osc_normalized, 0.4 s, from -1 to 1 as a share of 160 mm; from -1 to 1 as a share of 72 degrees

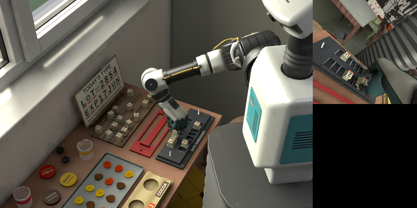R 180 -446 61, 7 14 -99, -82 57 2, 7, tips 15 30 124, 16 60 125, 6 45 63, -10 43 56, -22 42 51. Base. Camera 376 746 1275, -8 -74 -67, -99 11 -1

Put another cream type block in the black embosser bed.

[0.000, -0.006, -0.004, 0.000, 0.000, 0.000, 1.00, 0.000, 0.000, 0.000, 0.000, 0.000, 0.000, 0.000, 0.000, 0.000, 0.000, 0.000, 0.000, 0.000, 0.000, 0.000, 0.000, 0.000, 0.000]
